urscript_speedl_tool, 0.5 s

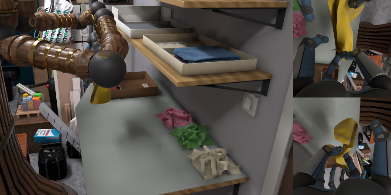R -187 438 1232, -6 96 27, -77 -22 61, 0, tips 0 -9 178, 116 0 177, 0 10 179, -116 0 177. L -226 438 1388, 6 96 -27, -39 -23 -89, 0, tips 0 0 172, 69 -2 183, 1 -18 176, -146 0 158. Camera 1552, 1 41 91, 100 -3 0

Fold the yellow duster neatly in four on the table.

speedl(in_tool([0.000, -0.001, -0.001, 0.00, 0.00, 0.00]), a=5) # right
rq_move(255) # right
set_thumb([0.000, -0.003, 0.000]) # right
set_index([0.000, 0.000, 0.000]) # right
set_middle([0.000, 0.000, 0.000]) # right
set_ring([0.000, 0.000, 0.000]) # right
speedl(in_tool([0.000, 0.000, 0.000, 0.00, 0.00, 0.00]), a=5) # left
rq_move(255) # left
set_thumb([0.000, 0.000, 0.000]) # left
set_index([0.000, 0.000, 0.000]) # left
set_middle([0.000, 0.000, 0.000]) # left
set_ring([0.000, 0.000, 0.000]) # left
